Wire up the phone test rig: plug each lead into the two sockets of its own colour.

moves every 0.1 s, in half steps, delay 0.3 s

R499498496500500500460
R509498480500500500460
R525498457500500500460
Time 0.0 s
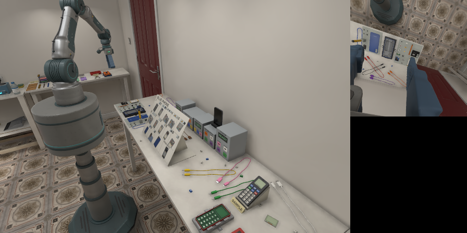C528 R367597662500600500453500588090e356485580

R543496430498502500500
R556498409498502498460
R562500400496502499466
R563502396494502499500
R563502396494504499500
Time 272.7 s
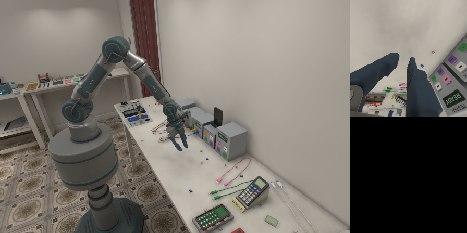C528 R510672477528596492587478544024e433535490

R532496415507576493500
R536496415507576491500
R540498416504574489500
R544498415502574489500
R552500412502574487500
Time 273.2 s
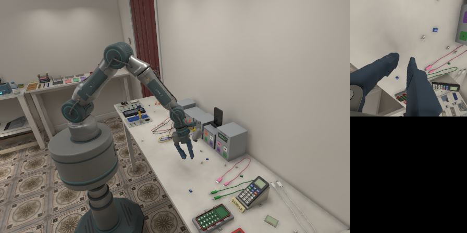C528 R517672455524596482594473481024e437540482

R558502411500574488500
R558510411498572488500
R557518415498566490500
R548530427496554490500
R536536439497542492500
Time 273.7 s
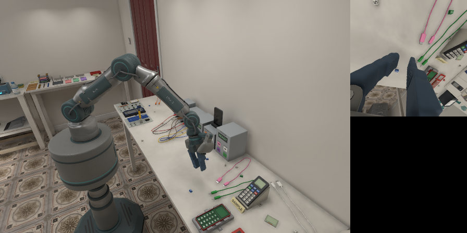C528 R530673432517594471561467428024e445552474

R520540460497528494500
R510536476497516496500
R502522489
hold
hold
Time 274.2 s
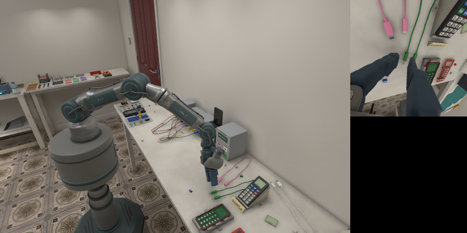C528 R539682417510593465527464411024e455572467

hold
hold
hold
R504514497500498498487
R509532490
R506538489500498500500
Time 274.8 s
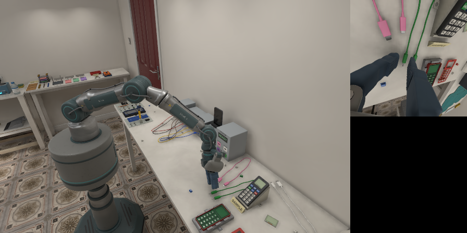C528 R540684416510593464525463411024e456575466

R501528492
R497516494
R495512495
R497510496
R496510501
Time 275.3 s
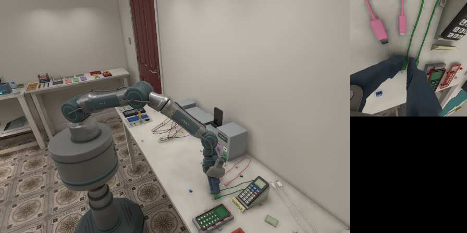C528 R541691414510593464527463411011e457582465

hold
hold
R496510501500500500496
hold
hold
hold
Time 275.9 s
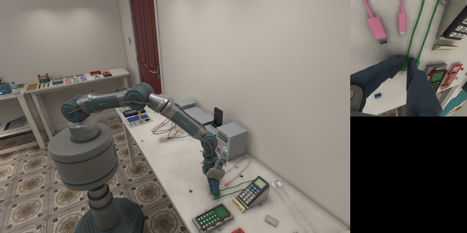C528 R541693413511593464526462411011e458583465

R496510501502500500500
hold
R496504501
R496494501
R496480501
